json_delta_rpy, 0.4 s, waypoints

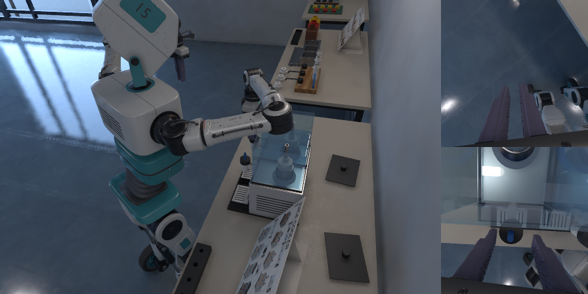R 441 -181 1003, 0 -1 -100, -90 -43 0, 56. L 420 299 1100, 0 0 -100, 0 -100 0, 16. Base. Camera -328 -937 1809, 47 61 -63, 76 -65 -6

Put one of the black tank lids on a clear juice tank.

{"right": {"position": {"x": -41.0, "y": -38.1, "z": 107.4}, "rotation": {"roll": -2.6, "pitch": -1.2, "yaw": -4.4}}, "left": {"position": {"x": -0.2, "y": 0.0, "z": 0.1}}, "base": {"forward": 0.0, "left": -0.1, "turn_left": 0.0}}
